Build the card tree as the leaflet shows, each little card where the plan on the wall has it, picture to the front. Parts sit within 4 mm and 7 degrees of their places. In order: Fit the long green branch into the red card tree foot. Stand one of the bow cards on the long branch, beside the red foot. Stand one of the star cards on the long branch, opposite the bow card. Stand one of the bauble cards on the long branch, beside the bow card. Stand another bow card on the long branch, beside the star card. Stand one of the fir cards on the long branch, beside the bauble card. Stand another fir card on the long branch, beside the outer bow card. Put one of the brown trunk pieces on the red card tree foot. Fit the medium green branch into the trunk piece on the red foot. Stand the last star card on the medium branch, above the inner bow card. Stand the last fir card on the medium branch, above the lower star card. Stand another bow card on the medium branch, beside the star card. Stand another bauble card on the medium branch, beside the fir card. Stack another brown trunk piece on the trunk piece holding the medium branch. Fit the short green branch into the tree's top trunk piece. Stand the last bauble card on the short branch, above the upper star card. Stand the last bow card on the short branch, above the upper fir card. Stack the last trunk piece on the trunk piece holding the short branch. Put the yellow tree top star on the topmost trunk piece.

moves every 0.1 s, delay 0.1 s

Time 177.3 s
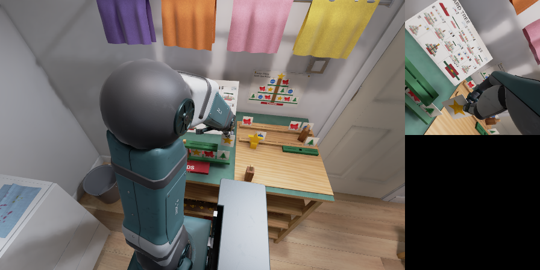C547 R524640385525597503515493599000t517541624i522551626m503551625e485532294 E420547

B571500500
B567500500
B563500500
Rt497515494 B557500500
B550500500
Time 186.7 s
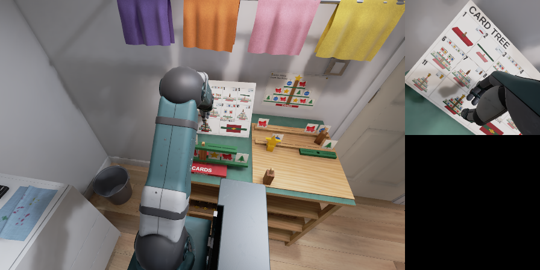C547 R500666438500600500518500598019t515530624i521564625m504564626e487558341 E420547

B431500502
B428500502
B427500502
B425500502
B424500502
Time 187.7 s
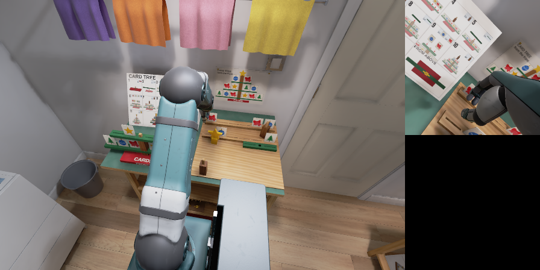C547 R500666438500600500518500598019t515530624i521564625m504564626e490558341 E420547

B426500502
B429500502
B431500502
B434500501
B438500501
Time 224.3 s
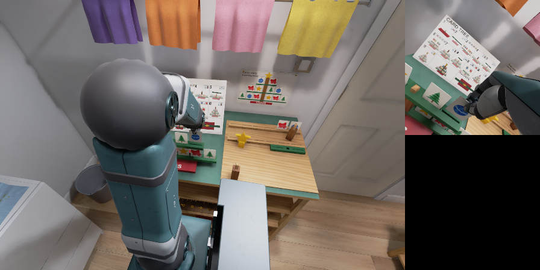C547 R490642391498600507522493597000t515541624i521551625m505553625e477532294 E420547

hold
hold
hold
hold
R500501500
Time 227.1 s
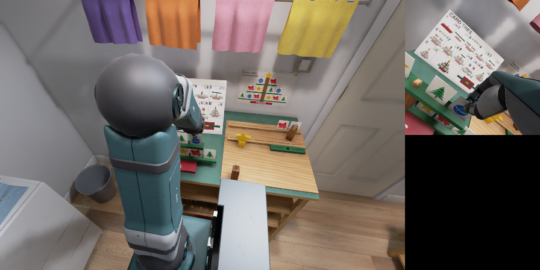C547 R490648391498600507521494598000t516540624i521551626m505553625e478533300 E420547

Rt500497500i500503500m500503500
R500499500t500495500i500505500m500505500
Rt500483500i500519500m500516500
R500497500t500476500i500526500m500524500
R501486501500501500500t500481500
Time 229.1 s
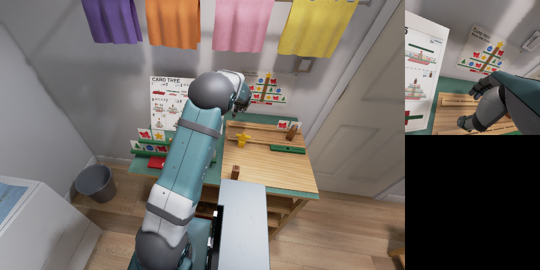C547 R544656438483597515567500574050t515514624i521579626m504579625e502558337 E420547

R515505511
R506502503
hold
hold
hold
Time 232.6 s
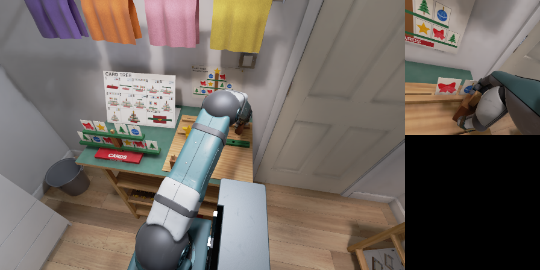C547 R549681442482597519572500570050t515514624i521579626m504579625e509577348 E420547

Rt500505500i500495500m500495500
hold
Rt500505500i500494500m500495500
Rt500504500i500494500m500495500
Rt500504500i500494500m500495500
Rt500504500i500494500m500495500
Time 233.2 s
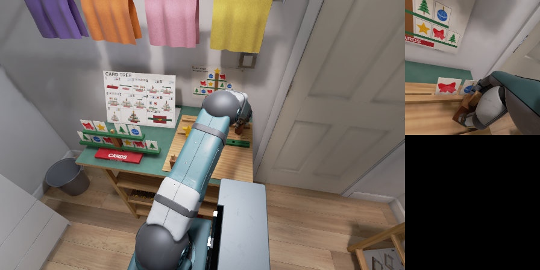C547 R549681442482597518572500570039t515520624i521573626m504573625e509577348 E420547

Rt500504500i500494500m500495500
Rt500505500i500493500m500495500
Rt499500500i500498500m500495500
Rt500505499i500496499m500499500
Rt501513497i500492497m500498499
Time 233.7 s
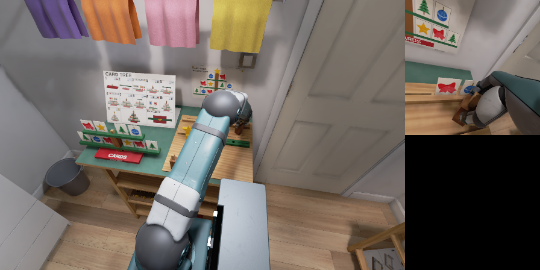C547 R549681442482597519572500570029t515522625i521566626m504567626e509577348 E420547

Rt502521495i500488496m501496498
R499498499t502521494i499487495m501495497
R496488498t502521495i499486496m500493498
R490477496500499500500t502521494
R477472490500497500500
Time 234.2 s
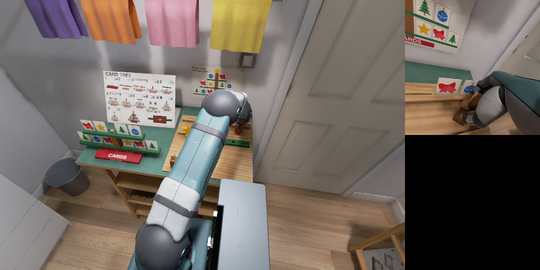C547 R548679442482597518572500570027t515524624i521565625m504567625e508575347 E420547

R464473484500495500500
R457474481500495500500
R454476481500494500500
R454477481499494500500
R453478481499493500500
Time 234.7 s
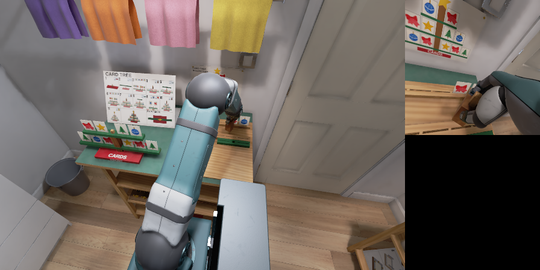C547 R531666434481597518566499575027t516525624i521566626m504567626e499559339 E420547

R453477481499493500500
R453477481500493501500
R452477481500493501500
R452478481499492501500
R453478482499492500500
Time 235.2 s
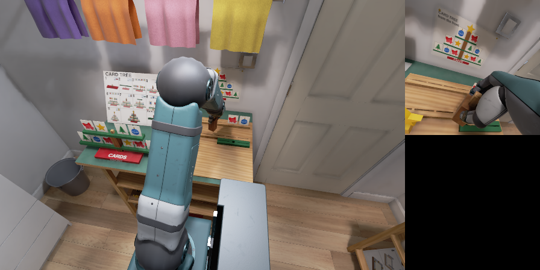C547 R508654424479597515557499582027t516525624i521566626m504567626e488545326 E420547

R453477482499491500500
R452477481499491500500
R451477481500491501500
R452478481500491501500
R452478481499490500500
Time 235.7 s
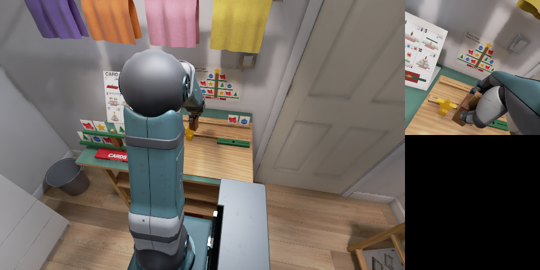C547 R484642413477597512543499590027t516525624i521566626m504567626e479537312 E420547

R452477481499490500500
R451477481500490501500
R451478481500490501500
R453478482499489500500
R461482485499491500500
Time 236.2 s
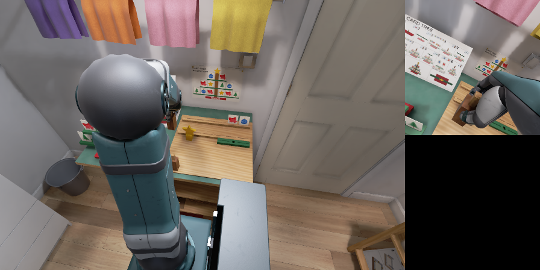C547 R461631403475597507527500596027t516525624i521566626m504567626e474532297 E420547

R470487489500493500500
R482493494
R492497498
R497499500
hold
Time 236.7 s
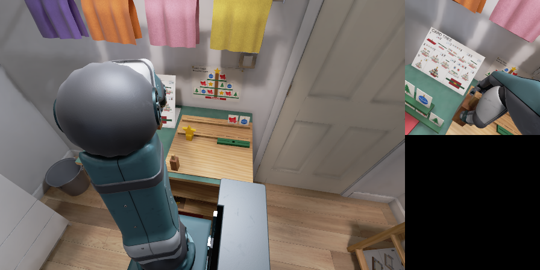C547 R449625398475597505517500599027t516525624i521566626m504567626e473531291 E420547

R499500500500500500500
R499500500
hold
R499499500
hold
R499500500
Rt501520495m501493497
hold
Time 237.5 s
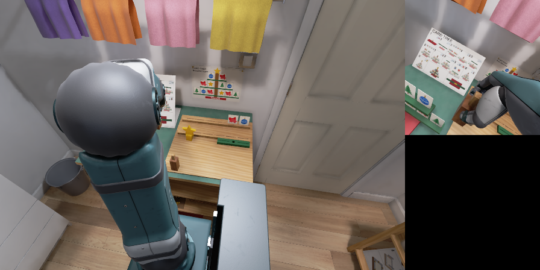C547 R448625398474597504517500599027t516525624i521566626m504567626e473531292 E420547

B503500500
B512500500
B526500500
B539500499
B550500499
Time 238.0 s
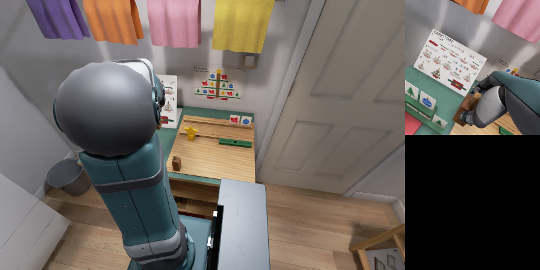C547 R448625398474596504517500599027t515524624i521565626m504566625e470531292 E420547

B558500498
B564500498
B565500498
B564500498
B559500498
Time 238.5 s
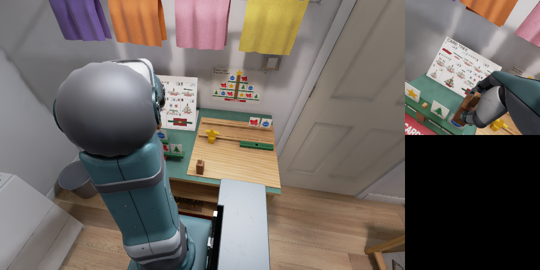C547 R448625398474597504517500599027t515524624i521565626m504566625e473531292 E420547

B551500498
B540500499
B528500499
B514500500
hold
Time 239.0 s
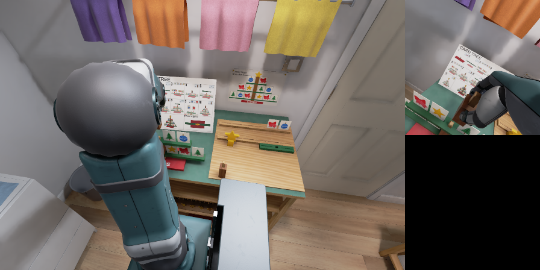C547 R449625398475597504517500599027t515524624i521565626m504566625e472531292 E420547

hold
hold
R498500500500500500500
hold
hold
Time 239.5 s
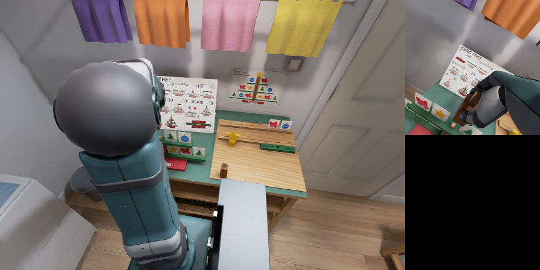C547 R448625398474597504517500599027t515524624i521565626m504566625e473531292 E420547

hold
hold
R500509500
R501519500
R500526500499501500500
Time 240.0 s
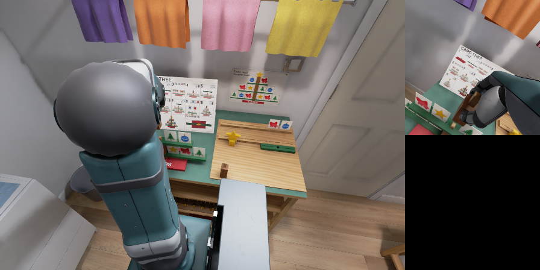C547 R448626398474597504517500599027t515524624i521565626m504566625e473531292 E420547

R500526500
R500521500
R501515500500501500500
R501510500
R500506500
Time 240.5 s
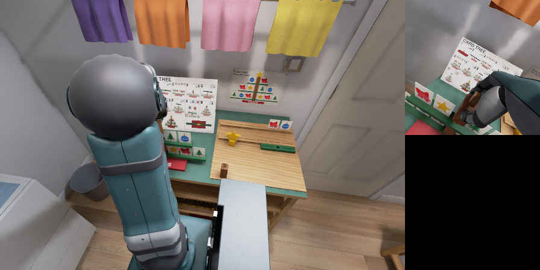C547 R448638398474596503518501598027t515524624i521565626m504566625e472533299 E420547

R500502500500500500500t502521494
hold
R500500500
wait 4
R501499500
hold
hold
hold
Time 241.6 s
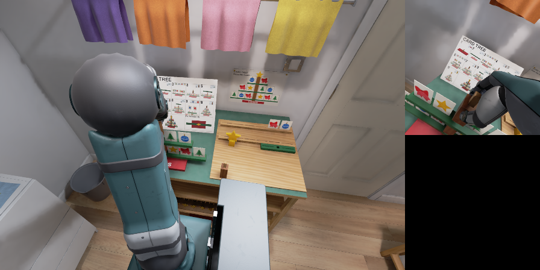C547 R448639398474596504518501598027t515524624i521565626m504566625e471533300 E420547

R500501499
R500503499
R499504500
R499505500
R500505500
R500505500
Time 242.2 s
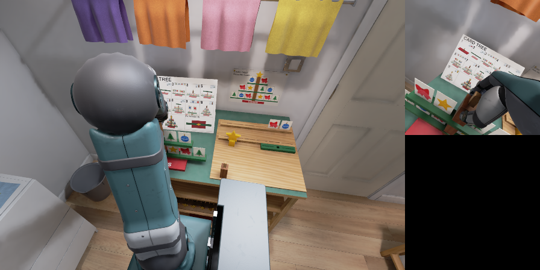C547 R448641398474596503518501598027t515524624i521565626m504566625e471533301 E420547

R500505500
R500505500
R500505499
R500505499t503521494m500493497
R500505499
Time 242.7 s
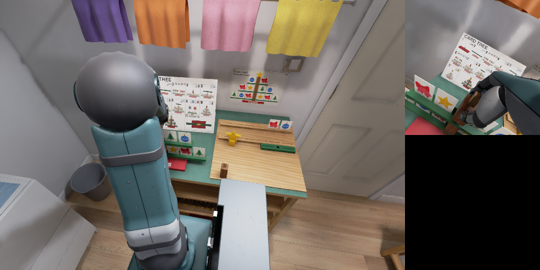C547 R448644398474596504518501598027t515524624i521565626m504566625e471534303 E420547

R500505500
R500504500
hold
hold
Rt501516496i500489497m500495498
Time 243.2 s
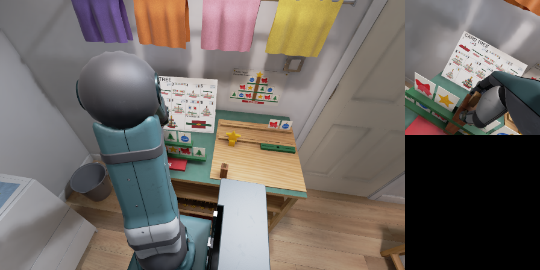C547 R448646398474596504518501598027t516524624i521565626m504566625e471534305 E420547

Rt500505499i500496499m500498499
Rt500499500i500501500m500501500
Rt500497500i500503500m500503500
R500501500t500496500i500505500m500505500
Rt500491500i500513499m500510500
R500500500t499494500i500510499
